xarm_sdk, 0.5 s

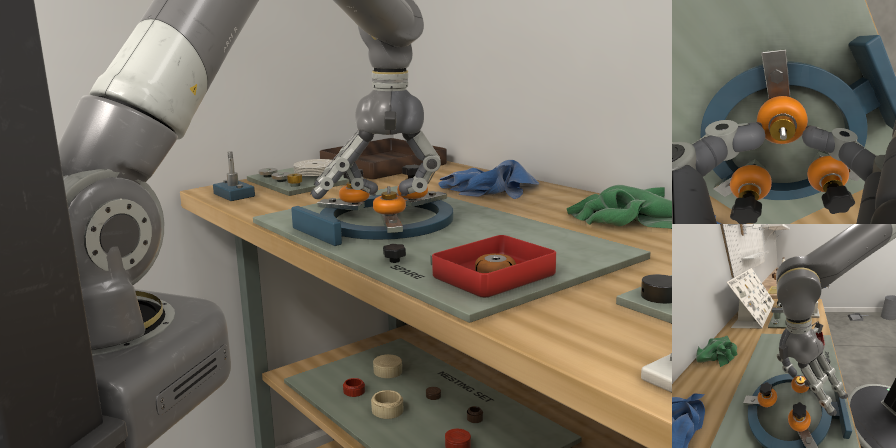R 682 -67 78, -2 5 -100, -33 94 5, 35, tips 0 -30 158, 30 117 163, 0 28 160, -30 120 161. Base. Camera -459 -531 390, 86 43 -28, 43 -90 -6
arm.set_servo_cartesian([682.3, -66.8, 77.8, 177.1, 0.1, -160.8])
arm.set_gripper_position(193)
arm.move_thumb(0.0, -30.1, 157.8)
arm.move_index(30.3, 117.3, 163.4)
arm.move_middle(0.0, 27.8, 160.5)
arm.move_ring(-30.3, 119.8, 161.4)
base.move(0.0, 0.0, 0.0)

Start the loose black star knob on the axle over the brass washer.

arm.set_servo_cartesian([670.1, -72.6, 121.1, 179.5, 3.3, -159.7])
arm.set_gripper_position(202)
arm.move_thumb(0.0, -31.1, 158.0)
arm.move_index(30.3, 124.9, 156.5)
arm.move_middle(0.0, 28.5, 160.4)
arm.move_ring(-30.3, 124.4, 157.2)
